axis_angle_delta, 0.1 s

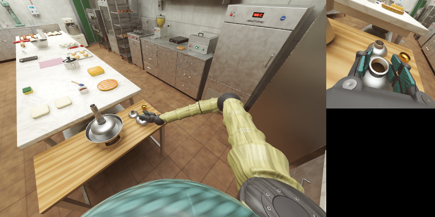R 877 -66 79, 77 49 -41, 54 -84 1, 50. Camera 130 -26 863, 69 -22 -69, -30 -95 0

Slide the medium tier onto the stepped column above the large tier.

position: -0.2 0.9 4.3; rotation: -0.68 -0.36 0.64 0.2; gripper: 4.0
